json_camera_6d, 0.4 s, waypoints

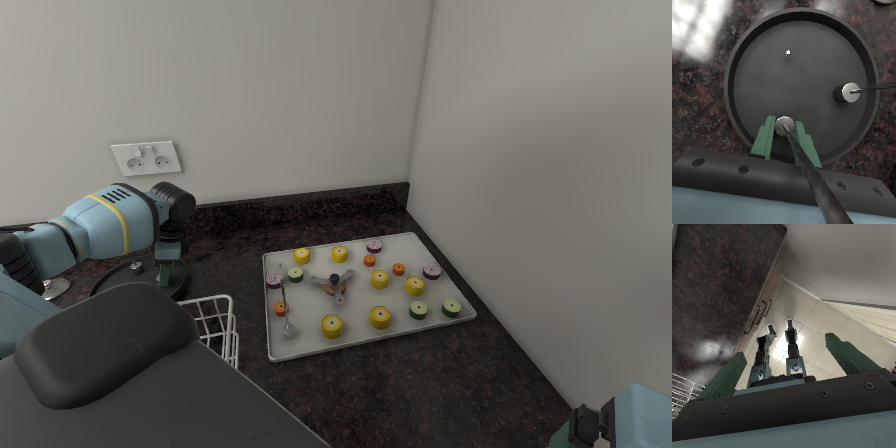R 245 235 241, 3 80 60, 82 32 -47, 110. L -422 129 734, -32 85 41, -43 -52 74, 25. Base. Head 35 34. Camera 554, 0 -83 -56
{"right": {"position": [0.245, 0.235, 0.241], "rotation": [0.572, -0.501, 0.649, 0.820, 0.322, -0.474], "gripper": 0.110}, "left": {"position": [-0.422, 0.129, 0.734], "rotation": [-0.846, -0.065, -0.529, -0.425, -0.518, 0.743], "gripper": 0.025}, "base": [0.000, 0.000, 0.000], "head": [0.609, 0.595]}

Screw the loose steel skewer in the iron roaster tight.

{"right": {"position": [0.245, 0.232, 0.238], "rotation": [0.571, -0.510, 0.643, 0.820, 0.320, -0.474], "gripper": 0.110}, "left": {"position": [-0.422, 0.129, 0.734], "rotation": [-0.846, -0.065, -0.529, -0.424, -0.518, 0.743], "gripper": 0.000}, "base": [0.000, 0.000, 0.000], "head": [0.608, 0.595]}
